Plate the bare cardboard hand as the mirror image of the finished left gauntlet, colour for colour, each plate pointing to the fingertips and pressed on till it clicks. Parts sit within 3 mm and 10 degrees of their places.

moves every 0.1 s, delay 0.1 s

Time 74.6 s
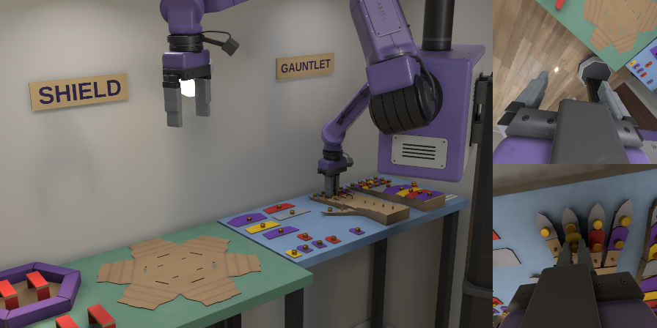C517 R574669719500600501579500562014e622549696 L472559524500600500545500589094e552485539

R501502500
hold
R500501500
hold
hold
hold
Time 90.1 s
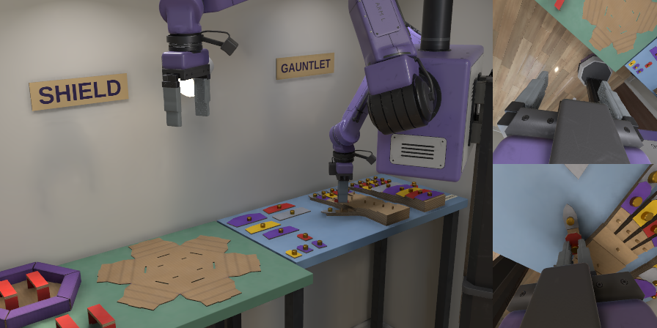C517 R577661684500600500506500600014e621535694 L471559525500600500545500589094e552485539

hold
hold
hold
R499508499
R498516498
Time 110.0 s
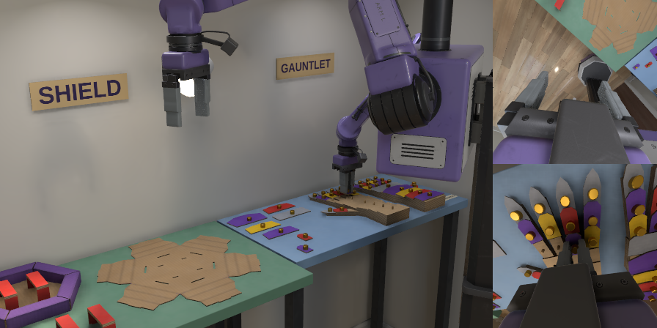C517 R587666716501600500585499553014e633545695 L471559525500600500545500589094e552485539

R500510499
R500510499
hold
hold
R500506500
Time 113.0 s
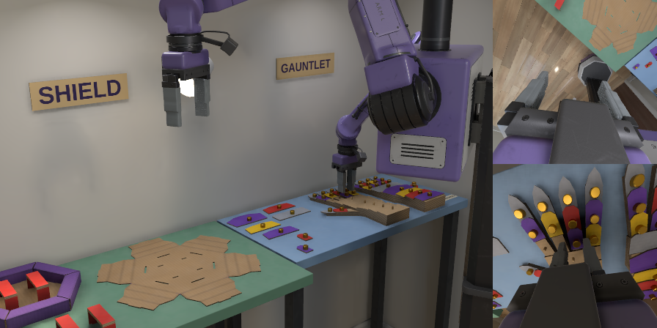C517 R585661713500600500585500553030e637541694 L471558525500600500545500589094e552485539

R468484438500498500500e473478500
R466492434e462482501
R465497432499498500500e453486500
R465500431499498500500e447489498
R466500430499497500500e441492494
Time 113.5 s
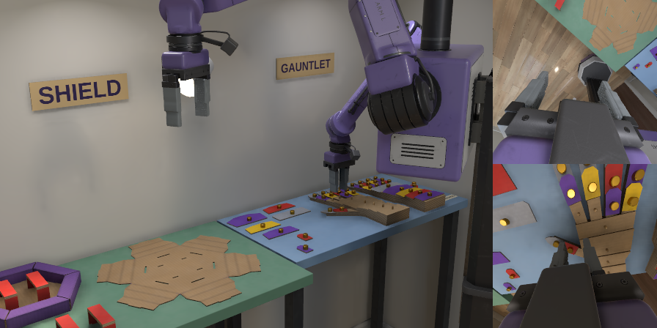C517 R573655689500600501583499555030e622534694 L471559525500600500545500589094e552485539

R465500430e440495491
R465500430499497500500e440498488
R465501431e439501484
R465501431499498501500e440502480
R465501431499498501500e440504475
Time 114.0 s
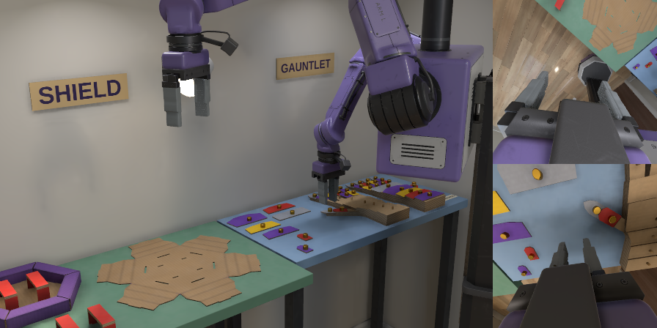C517 R560655662501600501581499558030e598532688 L471559525500600500545500589094e552485539

R465500431499498501500e442506471
R465500431499498500500e444506467
R465501432499498500500e446510463
R465508433500498500500e448516461
R468515437500498501500e453522461
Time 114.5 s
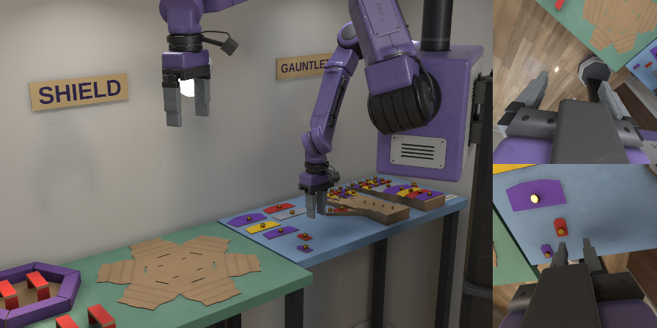C517 R548656635501600500580499560030e577535674 L471559525500600500545500589094e552485539

R475522449499498501500
R482524465499498501500
R490519481
hold
hold
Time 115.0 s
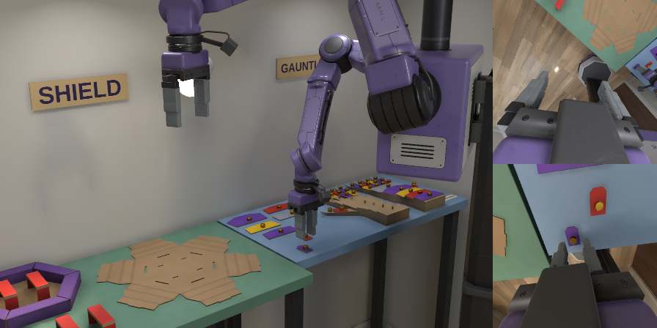C517 R540663619500600500579500562030e566543664 L471559525500600500545500589094e552485539

hold
hold
R500502500
R500514501
R500525501
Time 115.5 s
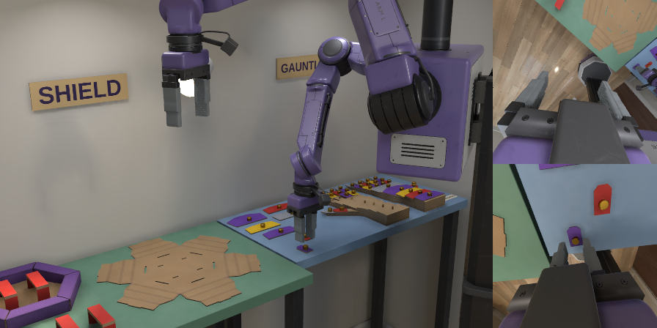C517 R539665618500600500578500562030e566544664 L471559525500600500545500589094e552485539

R501526501
R500517500
hold
hold
hold
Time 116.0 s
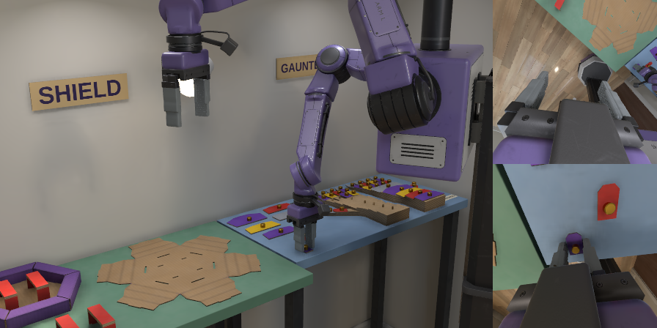C517 R539671619500600500578500562030e565549662 L471559525500600500545500589094e552485539

R501501500500500500480
hold
R500500500
R500500500
R500498500
R501487501e504491505
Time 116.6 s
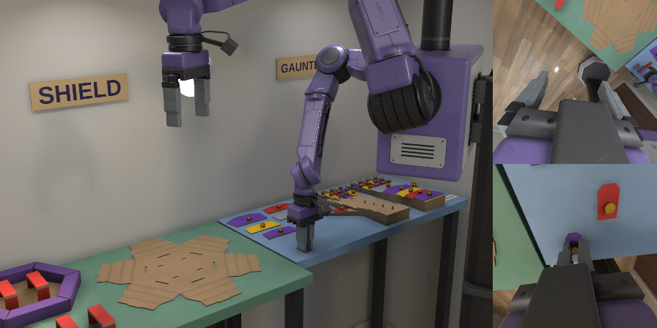C517 R540671619500600500578500562014e565549662 L471559525500600500545500589094e552485539

R502474505e509482511
R509462518
R516457534
R525464550e542465538
R530475561e550473541
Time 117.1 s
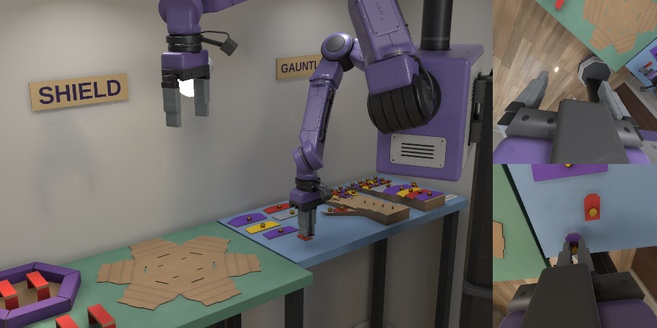C517 R543659627499600500578501562014e572538671 L471559525500600500545500589094e552485539

R533487568e555483541
R534494570e557489537
R535498571e559493533
R535500571e560496529
R535500571e562498525
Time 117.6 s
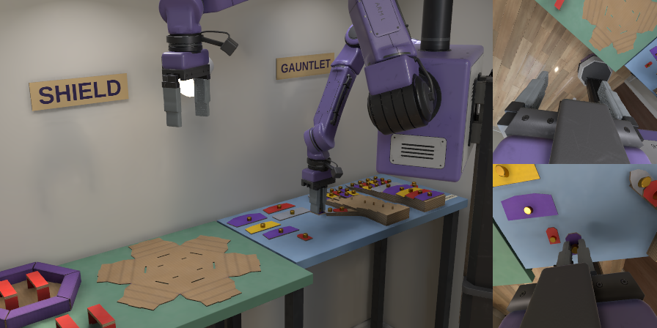C517 R555655654500600499578501562014e594533686 L471559525500600500545500589094e552485539

R535500572e561500520
R535500572e562503516
R535500572e561505512
R535500572e558508508
R535501572e555511505
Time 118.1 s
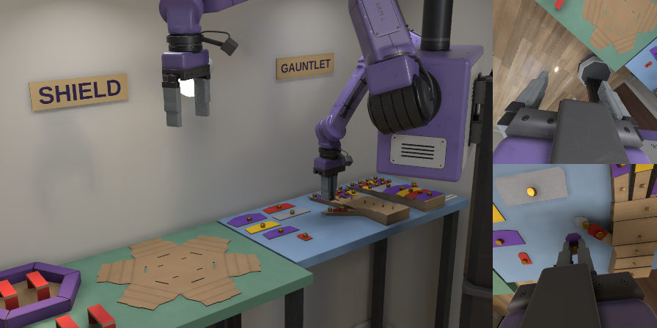C517 R567655682500600499578501562014e618534694 L471559525500600500545500589094e552485539

R535503572e550514502
R534507569e541519501
R529512559
R522515544
R514513527
